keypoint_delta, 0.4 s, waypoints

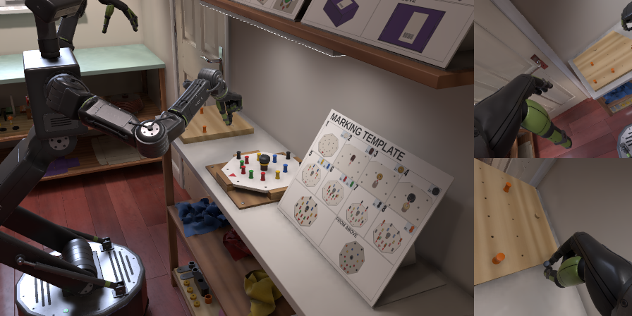R -29 612 1624, 16 99 5, 38 -11 92, 1, tips 16 35 125, 16 58 127, 6 44 68, -10 41 60, -21 40 54. L -446 342 1886, 0 100 0, -92 0 -38, 96, tips 15 12 123, 21 -106 124, 4 -106 125, -13 -107 122, -28 -104 102. Base. Camera 685, 0 42 91, 100 0 0

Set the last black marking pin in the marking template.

R523501503411487560414488548t501506498i501493498m500500500r500500500l500500501 L500500500500500500500500500 B500500500
